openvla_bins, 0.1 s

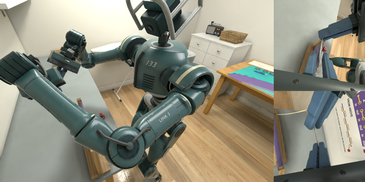R -338 -29 531, -38 92 -7, -63 -32 -71, 2. L -309 0 489, -18 24 95, 82 -49 28, 15. Base. Camera 685, 3 -80 -60

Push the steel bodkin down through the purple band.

128 128 128 128 128 128 0 128 128 128 128 128 128 0 128 128 128
